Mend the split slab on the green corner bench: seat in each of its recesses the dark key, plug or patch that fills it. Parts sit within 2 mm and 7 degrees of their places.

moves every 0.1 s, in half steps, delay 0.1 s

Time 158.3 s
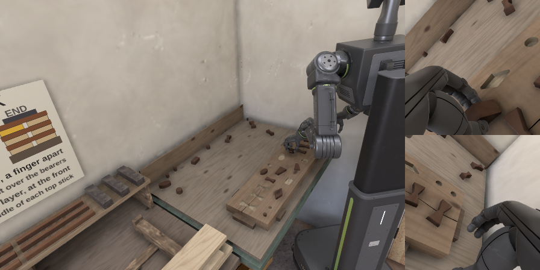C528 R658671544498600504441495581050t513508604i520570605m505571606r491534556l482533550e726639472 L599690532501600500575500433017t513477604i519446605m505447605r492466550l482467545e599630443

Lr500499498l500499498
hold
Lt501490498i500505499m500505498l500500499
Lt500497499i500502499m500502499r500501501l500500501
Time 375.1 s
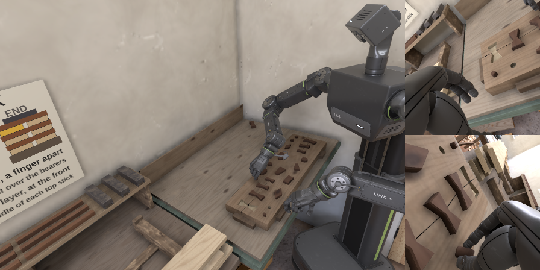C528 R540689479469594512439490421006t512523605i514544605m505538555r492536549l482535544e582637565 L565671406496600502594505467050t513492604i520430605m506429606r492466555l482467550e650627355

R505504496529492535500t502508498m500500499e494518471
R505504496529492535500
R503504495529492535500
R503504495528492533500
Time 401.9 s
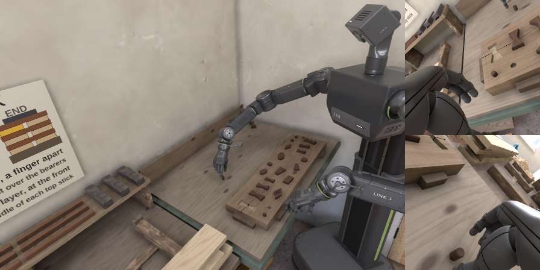C528 R503694500496600494456493411029t512511606i513570607m505537573r492533555l482533550e572626561 L565671406496600502594505467050t513492604i520430605m506429606r492466555l482467550e651627355

Ri505512498m501543516
Rm501527503
Rm501511499
Rt500499500
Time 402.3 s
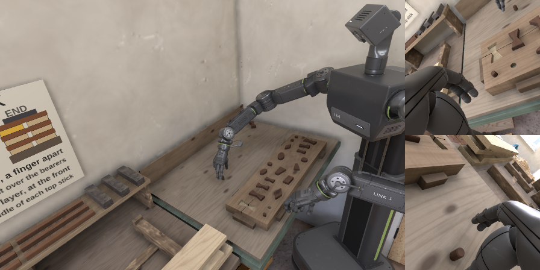C528 R503694500496600494456493411081t513490603i519588605m505586606r492533555l482533550e572626561 L565671406496600502594505467050t513492604i520430605m506429606r492466555l482467550e651627355

hold
hold
R502518501t500504501i500492501m500496500
R502534501501502498500t500510501i500487501m500490500
R502536501t500513501i500486501m500488500
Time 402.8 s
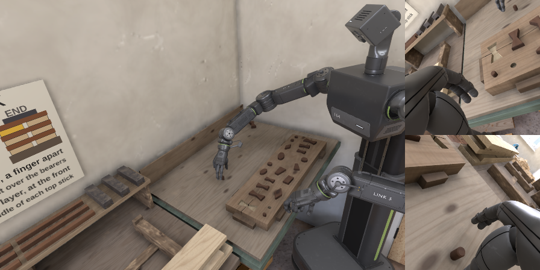C528 R503694501496600494456493411081t513490603i520588605m505589605r492533555l482533550e572626561 L565671406496600502594505467050t513492604i520430605m506429606r492466555l482467550e651627355

R500524500i500488500m500488500
Ri500488500m500488500
Ri500489500m500488500
Rt499503498i500488500m500488500
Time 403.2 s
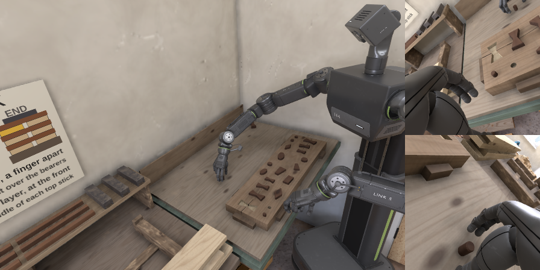C528 R502700501497600494455494411054t513504606i519568605m505572605r492533555l482533550e572629558 L565671406496600502594505467050t513492604i520430605m506429606r492466555l482467550e651627355

Rt499508499i500495500m500488500
Rt500511500i500495500m500495500
Rt500512500i500497500m500495500
Ri500499500m500499500
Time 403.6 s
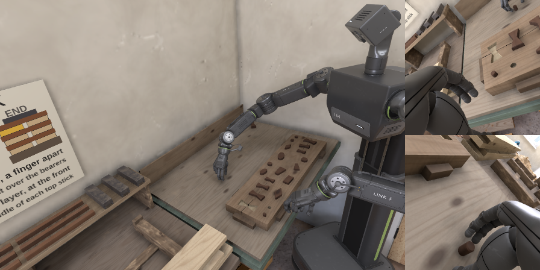C528 R502700501497600494455494411036t513511604i519560605m505561605r492533555l482533550e572629558 L565671406496600502594505467050t513492604i520430605m506429606r492466555l482467550e651627355

Rt500503499i500496499m500495499
Rt500501500i500499500m500498500
Rt500501500m500499500
Rt500506500i500498500m500498500r500500499
Rt500502500i501500500m500501500r499500500
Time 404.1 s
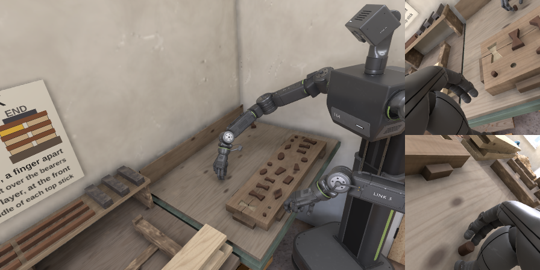C528 R502700501497600494455494411028t513517604i520557605m505557605r492533555l482533550e572629558 L565671406496600502594505467050t513492604i520430605m506429606r492466555l482467550e651627355

Rt500503500i500499500m500499500
Ri500501500m500501500r500500501
Rt500506501i498497500m498497501
Rt500506501m498497501
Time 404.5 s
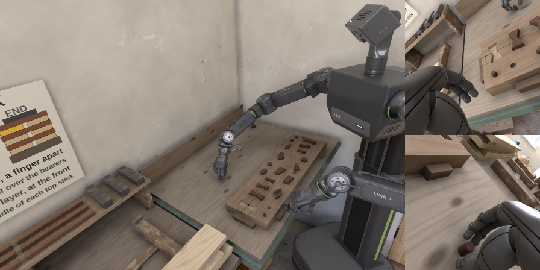C528 R502700501497600494455494411023t513521604i520557605m505557605r491533556l482533550e572629558 L565671406496600502594505467050t513492604i520430605m506429606r492466555l482467550e651627355

Rt500506500
Rt501509499i499497500m499496499
Rt501509499i499497500m500495499
hold
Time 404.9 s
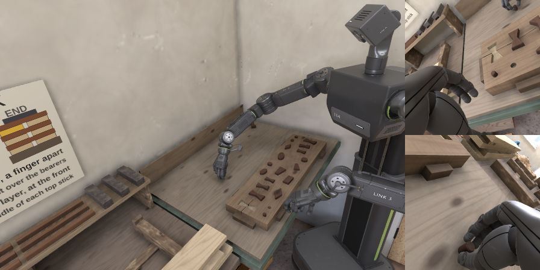C528 R502700501497600494455494411011t513529605i518553605m503553606r492533556l482533550e572629558 L565671406496600502594505467050t513492604i520430605m506429606r492466555l482467550e651627355

Rt500506499i500498500m500496500
Rt500509498i500497500m500495500
Rt500512496i501496499m501495499
Rt500513496i500494499m501494498
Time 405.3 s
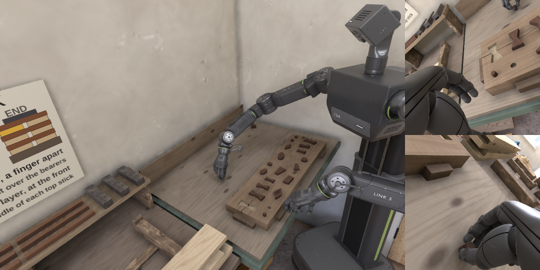C528 R502700501497600494455494411007t514532605i518553606m503551606r492533556l482533550e572629558 L565671406496600502594505467050t513492604i520430605m506429606r492466555l482467550e651627355

Rt499512496i500494498
Rt498511496
Rt497510496i499496498
hold
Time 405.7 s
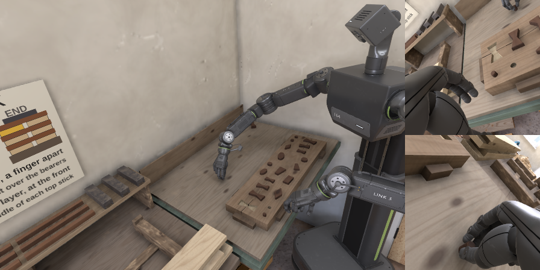C528 R502700501497600494455494411006t513533605i518552606m503551607r492533556l482533550e572629558 L565671406496600502594505467050t513492604i520430605m506429606r492466555l482467550e651627355

R503494500
R504468498500498500500
R509438491e495464524
R524418470499494502500
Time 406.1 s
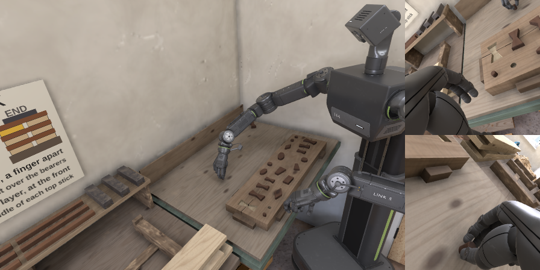C528 R503699500497600494455494411006t512533605i518552605m503552607r492533556l482533550e572629559 L565671406496600502594505467050t513492604i520430605m506429606r492466555l482467550e651627355

R543416447499492502500
R560432423499490502500
R569452407499488502500
R575472399497488500500
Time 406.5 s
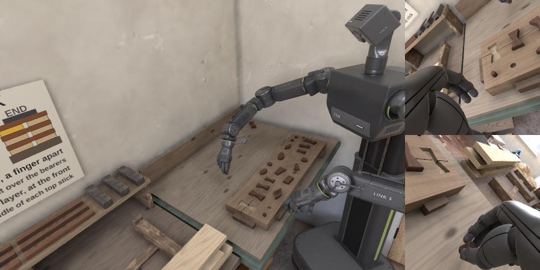C528 R508686493496600494459493409006t512533605i518552605m503552607r492533556l482533550e571622564 L565671406496600502594505467050t513492604i520430605m506429606r492466555l482467550e651627355

R577486395497486500500
R579492397496486502500e483506466
R577496395496486502500
R579498397496488502500
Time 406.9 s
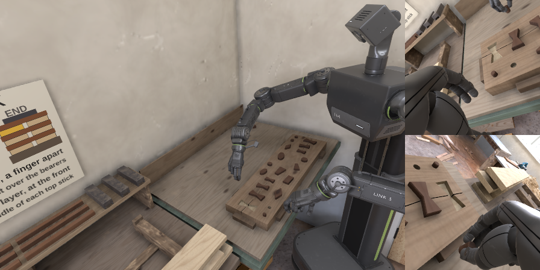C528 R522682473496600492467491406006t512533605i518552605m503552607r492533556l482533550e569622560 L565671406496600502594505467050t513492604i520430605m506429606r492466555l482467550e651627355

R580500395497488500500
R580502395499486502500
R577504395499486502500
R575508399498486503500
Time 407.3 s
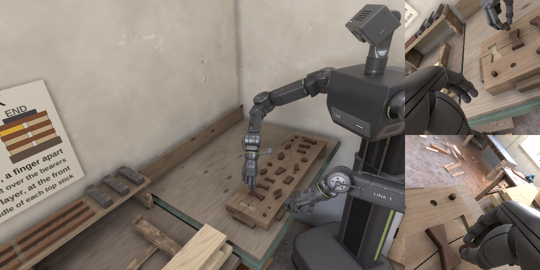C528 R535682455496599491474490404006t512533604i518551605m503553607r492533556l482533550e566625552 L565671406496600502594505467050t513492604i520430605m506429606r492466555l482467550e651627355

R570512405496488502500
R559522424
R544526445497494500500e502522452
R525522471
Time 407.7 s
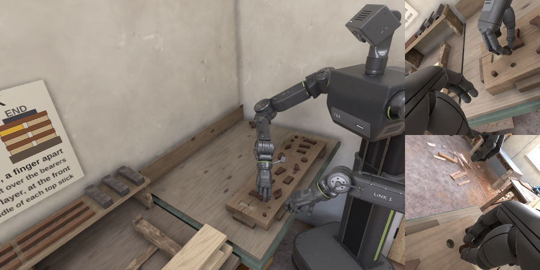C528 R546685440495599489480489403006t512533604i518551605m503553607r492533556l482533550e566631540 L565671406496600502594505467050t513492604i520430605m506429606r492466555l482467550e651627355

hold
hold
hold
R502498501
R502498501
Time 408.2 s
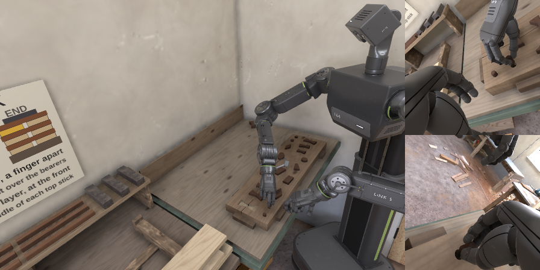C528 R548687437495599489481488402006t512533604i518551605m503553607r492533556l482533550e566632537 L565671406496600502594505467050t513492604i520430605m506429606r492466555l482467550e651627355

R503502502504500505500
R505510503508500513500
R503514502508500516500
R501514498505500513500
R501510498
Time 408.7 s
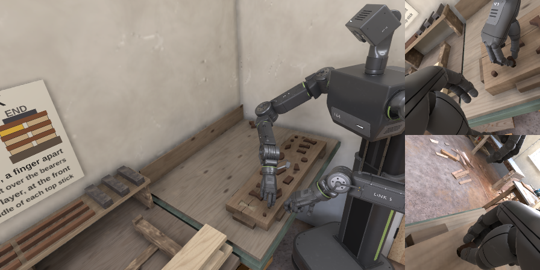C528 R548688437491599491482490402006t512533604i518551605m503553607r492533556l482533550e566633536 L565671406496600502594505467050t513492604i520430605m506429606r492466555l482467550e651627355

R502508501
R503506502
R503504500
R500506500
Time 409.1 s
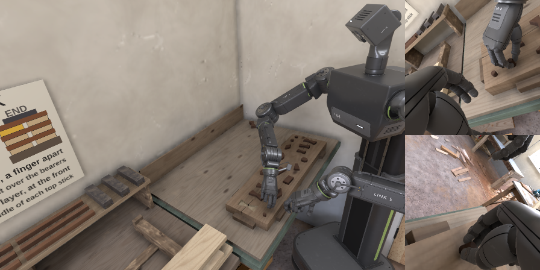C528 R548690437487599493482491402006t512534604i518551605m503553607r492533556l482533550e567634535 L565671406496600502594505467050t513492604i520430605m506429606r492466555l482467550e651627355

R498506503
hold
R500506503
hold
